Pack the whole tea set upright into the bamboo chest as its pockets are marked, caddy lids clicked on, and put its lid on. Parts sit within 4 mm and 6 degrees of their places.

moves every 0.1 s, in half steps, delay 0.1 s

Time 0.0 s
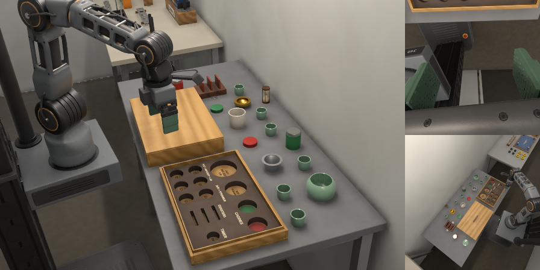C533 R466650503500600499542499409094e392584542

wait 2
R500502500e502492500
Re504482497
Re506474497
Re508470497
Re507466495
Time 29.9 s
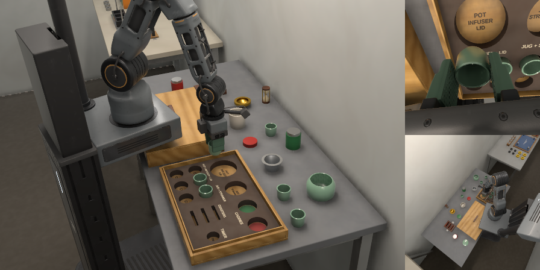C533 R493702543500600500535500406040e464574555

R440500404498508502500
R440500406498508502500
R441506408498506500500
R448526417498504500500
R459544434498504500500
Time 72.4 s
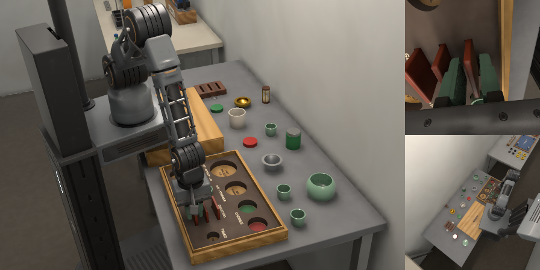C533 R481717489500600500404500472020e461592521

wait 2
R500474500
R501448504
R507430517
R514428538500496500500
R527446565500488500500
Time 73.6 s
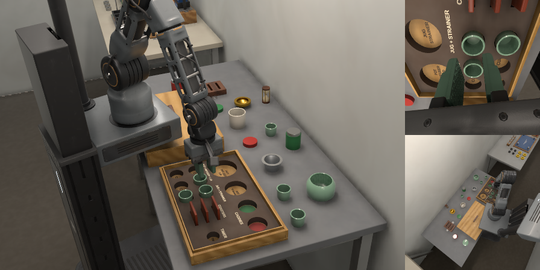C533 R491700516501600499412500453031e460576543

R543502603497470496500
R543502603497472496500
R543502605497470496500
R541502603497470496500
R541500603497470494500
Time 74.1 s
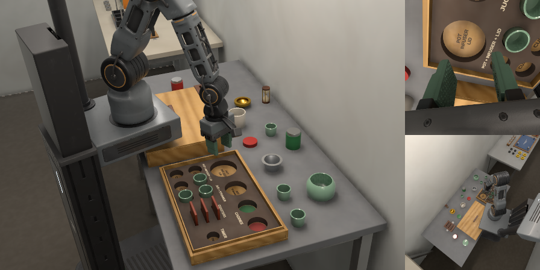C533 R501700543504600496428500431046e465574557

R543500603497470494500
R543502603497472494500
R543502603497472494500
R543502605497470494500
R543502605499470494500
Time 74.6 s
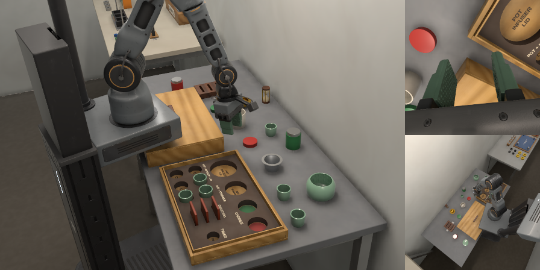C533 R513700573511599493451499413046e470575574

R543502605499470494500
R543500605499470494500
R543502605499470494500
R543502605499470494500
R543502605499472496500
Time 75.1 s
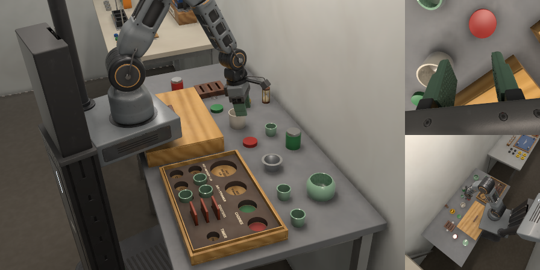C533 R523700598517598495474499403046e473577585

R543502605501470496500
R541502605501470496500
R541500605502470498500
R541500605502470498500
R543502605502470498500
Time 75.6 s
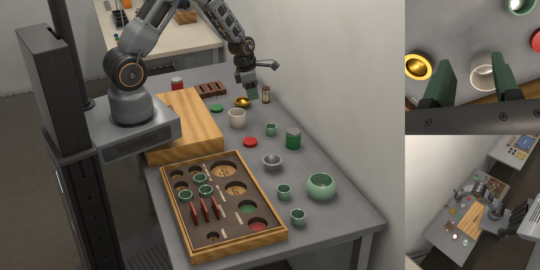C533 R534700626520598500501500400046e477584598

R541506603500472500500
R540510601500472500500
R538516597502476500500
R535522590502482500500
R524530563502490500500
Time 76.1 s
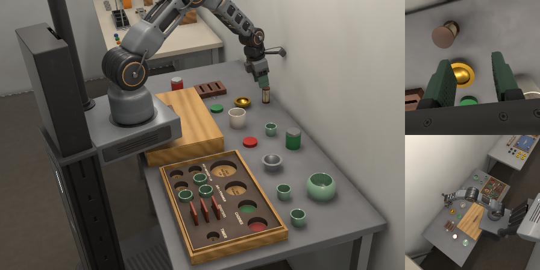C533 R544702653520598505525500403046e483597610

R514532536
R506520513
R503506504
hold
hold
R503516506
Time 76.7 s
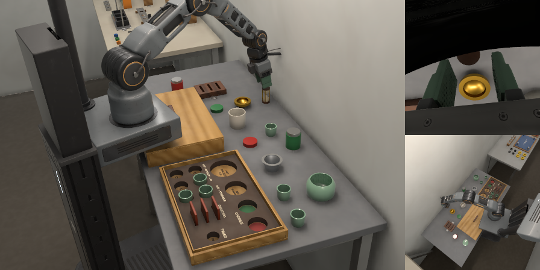C533 R547707661520598506528500404046e486606616

R506530511
R506540509
R503540504
R500534500
R500524500
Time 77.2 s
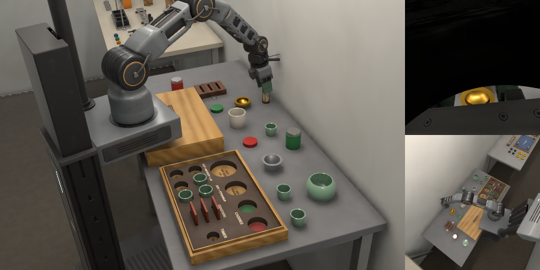C533 R548715662520598506528500404046e488612618

R500512498
hold
hold
R500500500500500500481
hold
hold
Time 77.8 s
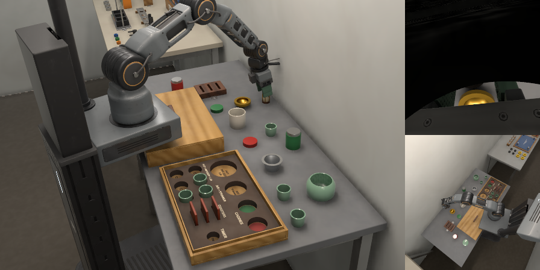C533 R548718662520598506528500404046e489614618

hold
hold
hold
hold
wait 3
R500476498
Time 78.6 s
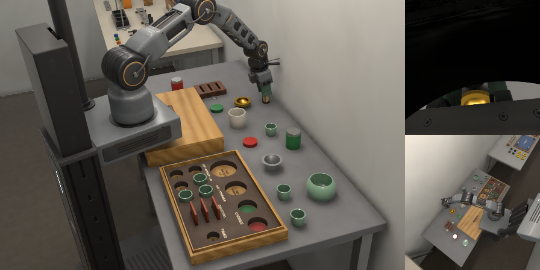C533 R548718662520598506528500404031e489614618

R499448494
R495424479500504500500
R487416459500508500500
R482422436498514500500
R477438417498518500500
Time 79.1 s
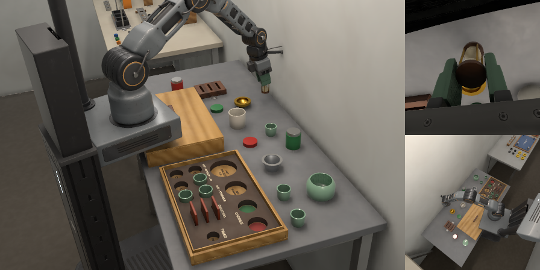C533 R545700654521598505522500402031e483598611

R472460403500522500500
R469474398500522500500
R469486396498522500500
R469494396498522500500
R469500394500522502500
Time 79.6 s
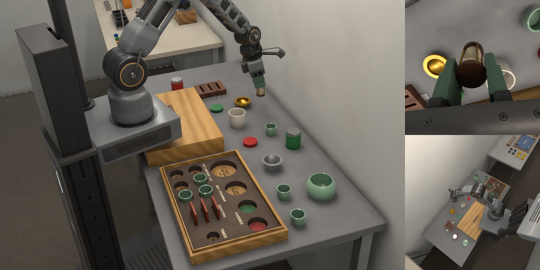C533 R538693627521598501503500400031e476583598

R469500394500520502500
R469500396498520500500
R469500396498522500500
R469500394498522500500
R469500394500522500500
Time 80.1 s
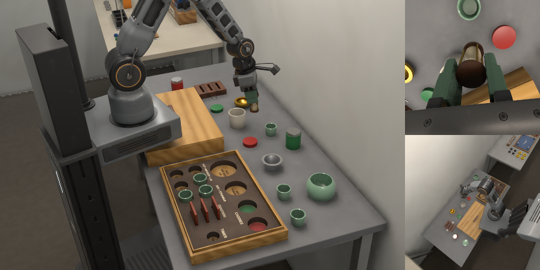C533 R530693601521598497485500401031e472577587

R469500396500520500500
R469500396498520500500
R469500394498522500500
R469500394498522500500
R471498393498520500500
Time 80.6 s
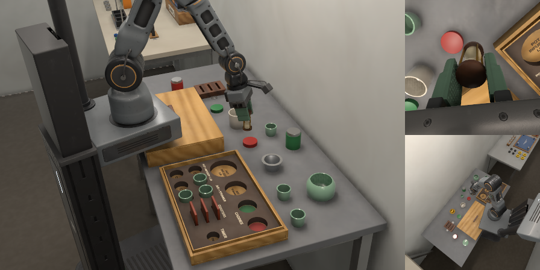C533 R522693573520598493466501406031e468573575

R471500393500520500500
R471500393500522500500
R469500394498522500500
R469498394498520500500
R469498394498522500500
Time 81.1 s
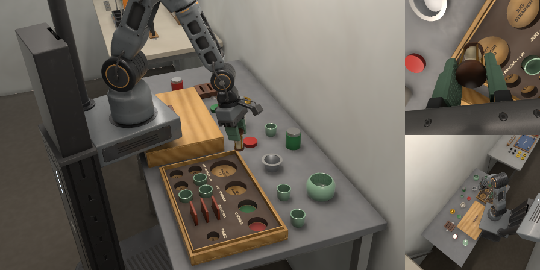C533 R513693542518598489447501415031e463572561

R468500392500522500500
R468500392500520500500
R471500393498520500500
R471500393498522502500
R470500391498522502500
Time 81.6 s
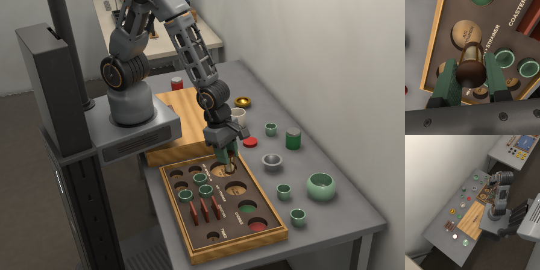C533 R506693516516598486433501426031e461573552

R468500392500520500500
R469500394500520500500
R469500394498520500500
R471504393498520500500
R471514397498520500500
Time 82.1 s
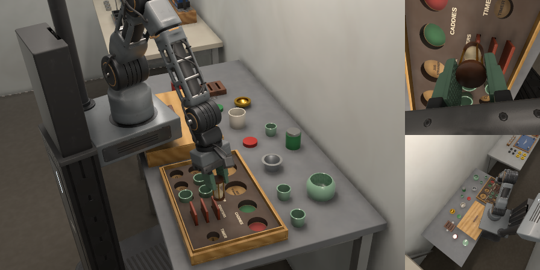C533 R497694485512598483419500442031e458579536

R477542419500514500500
R485566444500508500500
R493566471
R498550490
R502526500
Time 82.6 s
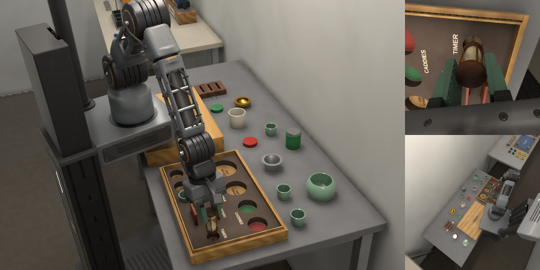C533 R493706472511598483414500448031e460589524

R502510500
hold
hold
hold
R502504502
R502508502
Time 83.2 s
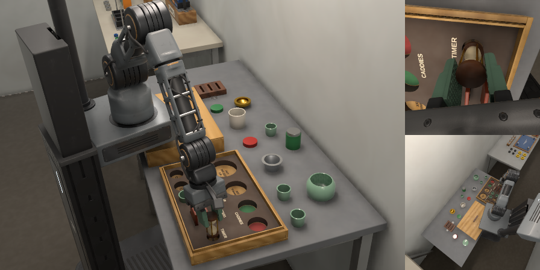C533 R493708472511598483415500448031e461591523

R502510502
R500512502
R500512500
R500510500
R500510500
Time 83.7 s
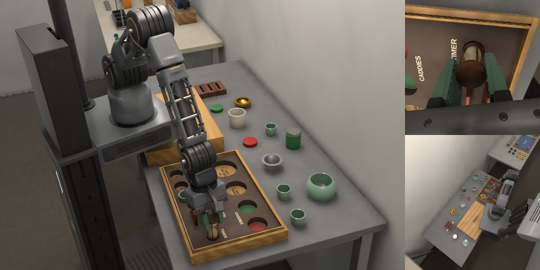C533 R493712472511598483415500448031e462593521

R500512500
R500512500
R500510500
R500510500
R500512500
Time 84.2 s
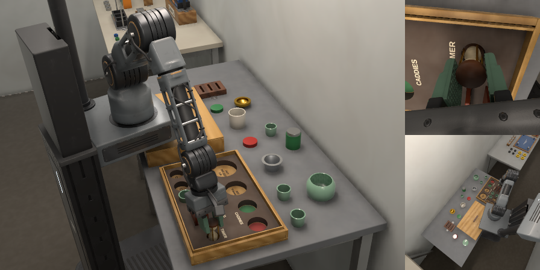C533 R493715472511598483415500448031e463595520

R500510500
hold
hold
R500502500500500500513
hold
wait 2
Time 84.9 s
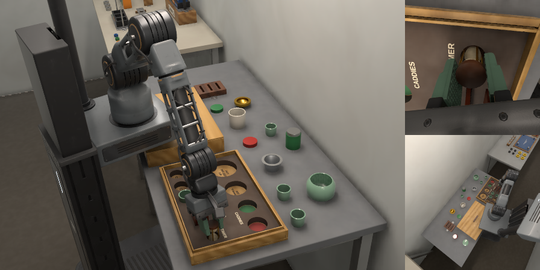C533 R493716472511598482415500448031e463596519

R500500500
hold
hold
hold
R500474500
R500448502
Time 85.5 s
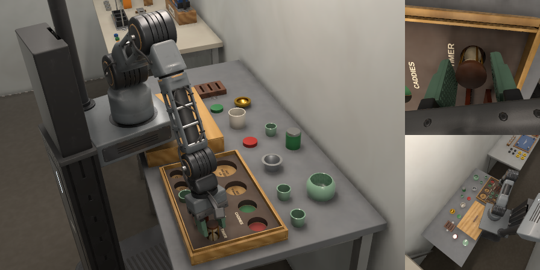C533 R493716472511598483415500448044e463595520

R503440518
R506450539500498500500
R513466571500492500500
R518480598500484500521
R520492610500474502500
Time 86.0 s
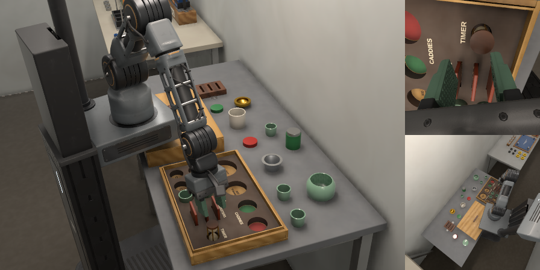C533 R495703484512598483417500445044e461583532

R520498614502468502500
R520500614502464502500
R520500614502464502500
R520502614502464502500
R520502614505464503500
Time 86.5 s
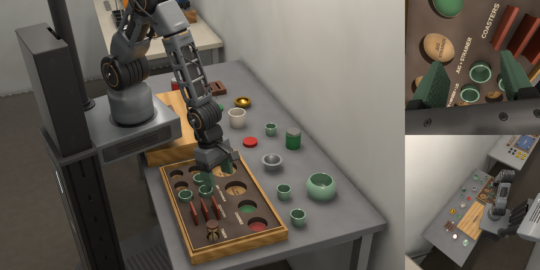C533 R499702511514598487435499424065e464578543

R520500614505464503500
R518500615503464504500
R516500615503464504500
R517500617503466504500
R513500617503466504500
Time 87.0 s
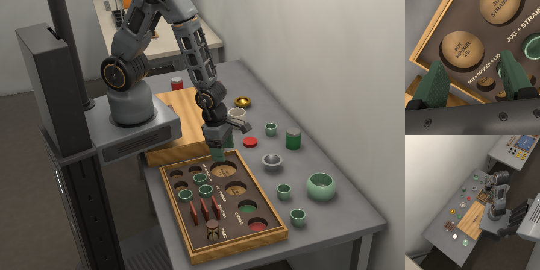C533 R504703541514599494463499407065e467575557

R506500616503464506500
R496500616503464506500
R488502617501464506500
R478502617501464506500
R472500614501464506500
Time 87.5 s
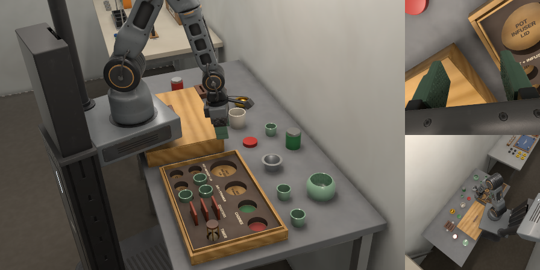C533 R503703575510599499498499400065e468574576

R467500613501464506500
R463500611501464504500
R461502612501464504500
R461502610501464506500
R461502610501464506500
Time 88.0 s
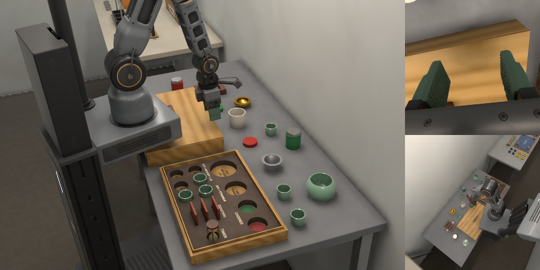C533 R494703601507600501527499404065e465573588

R461500610501464504500
R459500610501464504500
R459500610499466504500
R459500610499466504500
R459502610501464504500
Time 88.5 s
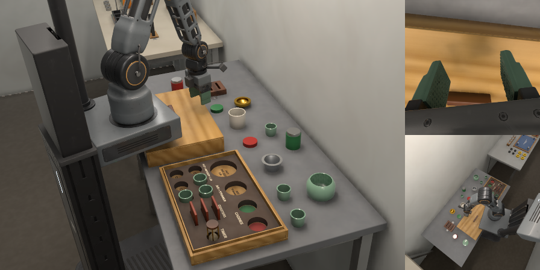C533 R482703632502600500559499419065e457576606

R459502610501464504500
R461500612500464502500
R461500612500464502500
R459502610500464502500
R459504608500464502500
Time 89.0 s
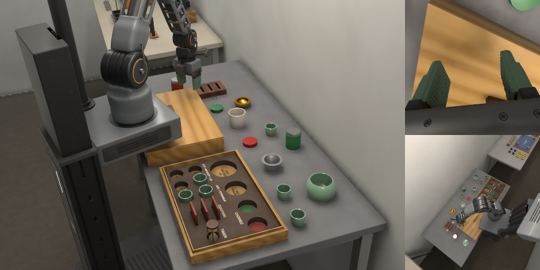C533 R471703658500600500580499440065e453581617

R461506608500466500500
R462510605502472500500
R463514599502480502500
R473520573500490502500
R483522545500496500500
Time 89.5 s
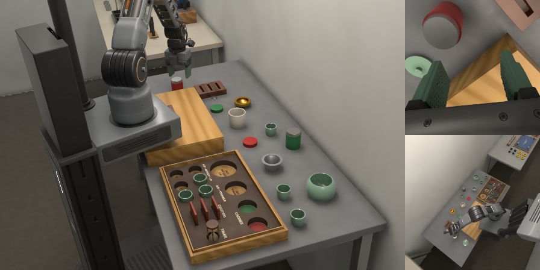C533 R460705688500600500594500465065e446594633

R493516521
hold
hold
hold
R493516507
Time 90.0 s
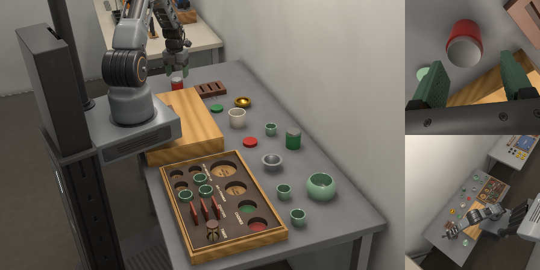C533 R458708692500600500594500466065e446597635

R488534514
R490546512
R495548505
R500542500
R500530500
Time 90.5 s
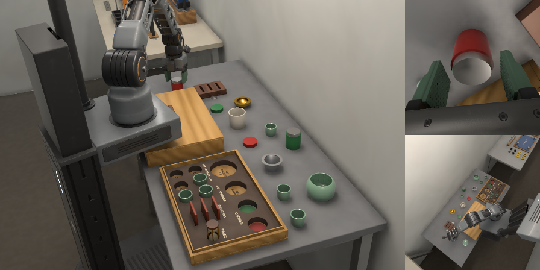C533 R456716694500600499594500466065e446603640

R500514500
R500504500
hold
R500500500500500500482
hold
hold
